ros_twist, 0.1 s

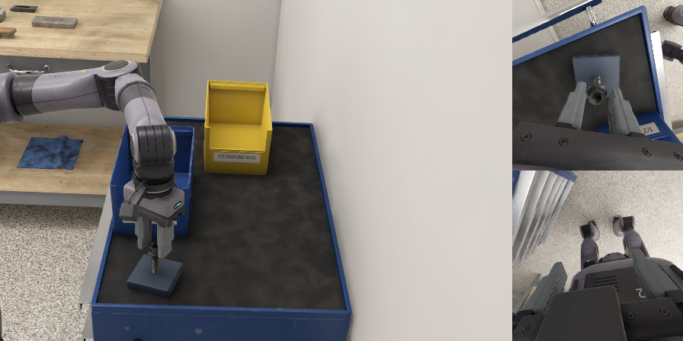R 275 50 245, 0 0 -100, 0 -100 0, 94. L 530 304 86, 1 -1 -100, -97 -24 0, 33. Camera 1236 -267 858, -54 63 -55, 73 68 7

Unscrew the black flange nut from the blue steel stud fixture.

right_twist: {linear: {x: 0.000, y: 0.000, z: 0.000}, angular: {x: 0.00, y: 0.00, z: 0.00}}
right_gripper: {position: 0.094}
left_twist: {linear: {x: 0.000, y: 0.000, z: 0.000}, angular: {x: 0.03, y: -0.06, z: -2.25}}
left_gripper: {position: 0.033}
